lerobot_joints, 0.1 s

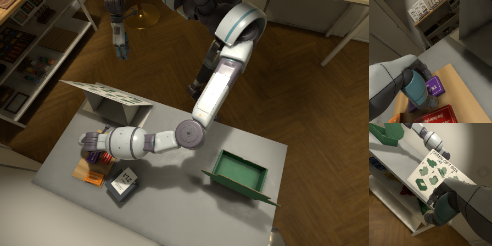R joints 74 101 -59 143 88 -37 -1, 445 -299 1027, 6 7 -100, 70 71 9, 28, tips 22 34 153, 30 82 155, 6 82 155. L joints 101 26 -88 68 89 -45 -19, 901 12 878, 5 2 -100, -55 84 -1, 52, tips 21 -16 153, 30 -88 154, 6 -88 154. Torso joints 466. Base. Camera 642 578 1893, -20 -32 -93, -78 62 -5
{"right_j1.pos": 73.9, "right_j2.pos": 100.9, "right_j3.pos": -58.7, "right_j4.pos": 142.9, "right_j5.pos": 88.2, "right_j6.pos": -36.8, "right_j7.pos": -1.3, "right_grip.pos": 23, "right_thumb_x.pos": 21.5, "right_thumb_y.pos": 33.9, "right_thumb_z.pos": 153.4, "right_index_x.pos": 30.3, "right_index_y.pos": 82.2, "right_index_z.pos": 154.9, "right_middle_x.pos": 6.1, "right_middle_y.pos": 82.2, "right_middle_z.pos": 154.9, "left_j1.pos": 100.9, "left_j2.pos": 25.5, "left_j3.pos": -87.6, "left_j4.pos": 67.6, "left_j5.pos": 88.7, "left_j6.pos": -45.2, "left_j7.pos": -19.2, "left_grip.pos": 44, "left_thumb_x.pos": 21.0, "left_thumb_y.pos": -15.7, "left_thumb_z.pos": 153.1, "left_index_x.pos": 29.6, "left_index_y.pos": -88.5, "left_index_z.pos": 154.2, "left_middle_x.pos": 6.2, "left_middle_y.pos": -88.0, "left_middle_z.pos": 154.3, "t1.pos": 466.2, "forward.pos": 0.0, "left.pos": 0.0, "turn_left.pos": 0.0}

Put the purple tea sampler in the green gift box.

{"right_j1.pos": 73.9, "right_j2.pos": 100.7, "right_j3.pos": -58.6, "right_j4.pos": 142.7, "right_j5.pos": 88.4, "right_j6.pos": -37.0, "right_j7.pos": -1.4, "right_grip.pos": 24, "right_thumb_x.pos": 21.7, "right_thumb_y.pos": 34.0, "right_thumb_z.pos": 153.4, "right_index_x.pos": 30.4, "right_index_y.pos": 82.2, "right_index_z.pos": 154.9, "right_middle_x.pos": 6.1, "right_middle_y.pos": 82.1, "right_middle_z.pos": 154.9, "left_j1.pos": 100.2, "left_j2.pos": 25.6, "left_j3.pos": -87.4, "left_j4.pos": 67.5, "left_j5.pos": 88.7, "left_j6.pos": -44.1, "left_j7.pos": -19.8, "left_grip.pos": 31, "left_thumb_x.pos": 22.8, "left_thumb_y.pos": -38.4, "left_thumb_z.pos": 150.0, "left_index_x.pos": 29.5, "left_index_y.pos": -78.1, "left_index_z.pos": 152.2, "left_middle_x.pos": 6.5, "left_middle_y.pos": -81.8, "left_middle_z.pos": 152.9, "t1.pos": 465.8, "forward.pos": 0.0, "left.pos": 0.1, "turn_left.pos": 0.0}
